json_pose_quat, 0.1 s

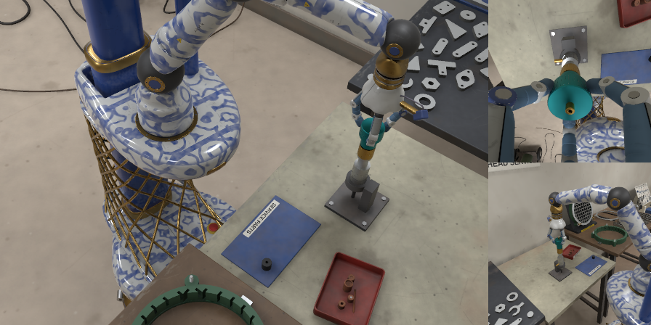R 485 276 272, -1 0 -100, -36 -93 0, 45, tips 0 -30 146, 26 16 145, -27 15 146. Base. Camera 983 -476 1213, -49 39 -78, 60 80 2
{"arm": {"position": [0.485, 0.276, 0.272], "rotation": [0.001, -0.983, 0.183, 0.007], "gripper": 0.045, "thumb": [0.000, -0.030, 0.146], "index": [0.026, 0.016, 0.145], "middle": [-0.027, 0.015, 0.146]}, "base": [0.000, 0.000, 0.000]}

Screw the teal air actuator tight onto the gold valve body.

{"arm": {"position": [0.486, 0.276, 0.272], "rotation": [0.001, -0.984, 0.177, 0.007], "thumb": [0.000, -0.031, 0.146], "index": [0.027, 0.016, 0.145], "middle": [-0.027, 0.016, 0.146]}}
